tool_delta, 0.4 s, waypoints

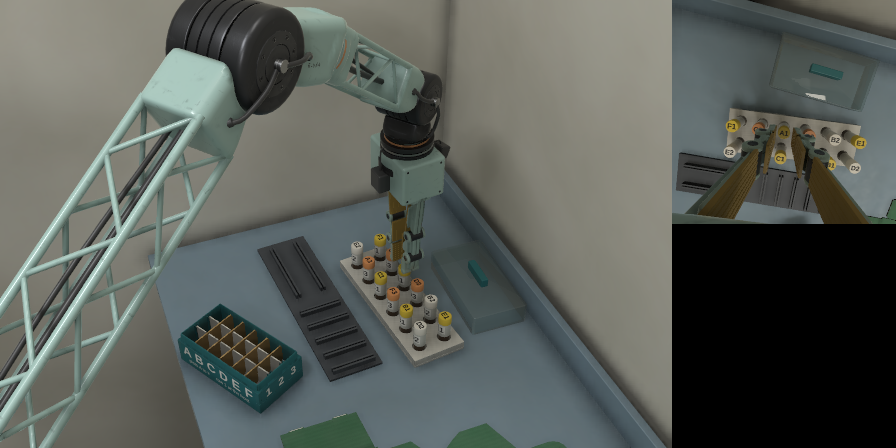R 94 1065 1218, 0 100 0, 43 0 -90, 28. Base. Camera 1165, -2 63 78, 100 3 0

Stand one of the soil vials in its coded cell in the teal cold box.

R500500523500499499504 B499500500
